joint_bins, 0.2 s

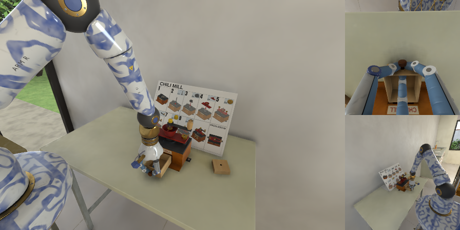R joints 33 42 7 117 -14 21 -78, 426 -183 34, 2 -1 -100, 44 90 0, 7, tips 0 -13 145, 12 6 145, -7 4 146. Torso joints 585. Base. Camera 70 -467 530, 77 43 -47, 50 -86 3

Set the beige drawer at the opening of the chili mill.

127 129 128 124 128 131 129 9 128 128 128 128 128 128 128 128 128 128 128 128 128
